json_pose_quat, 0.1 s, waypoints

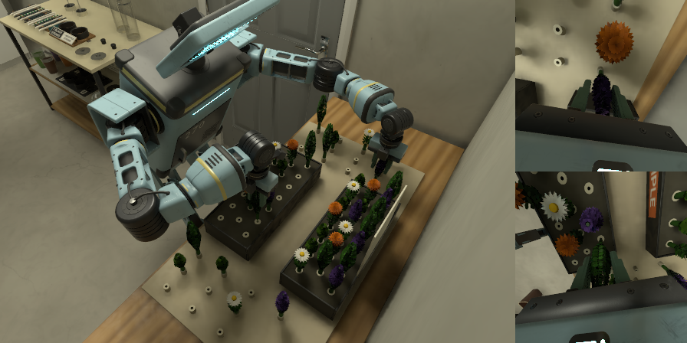R 445 -140 205, -1 0 -100, 100 1 -1, 33. L 662 281 118, 0 1 -100, 100 0 0, 36. Base. Camera 827 -622 1014, -41 52 -75, 79 61 -1
{"right": {"position": [0.445, -0.140, 0.205], "rotation": [0.002, -0.705, -0.709, 0.004], "gripper": 0.033}, "left": {"position": [0.662, 0.281, 0.118], "rotation": [0.004, -0.706, -0.708, -0.005], "gripper": 0.036}, "base": [0.000, 0.000, 0.000]}

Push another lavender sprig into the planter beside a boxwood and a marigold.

{"right": {"position": [0.445, -0.141, 0.200], "rotation": [0.006, -0.703, -0.712, 0.002], "gripper": 0.031}, "left": {"rotation": [0.003, -0.704, -0.710, 0.000], "gripper": 0.031}, "base": [-0.001, 0.000, 0.000]}
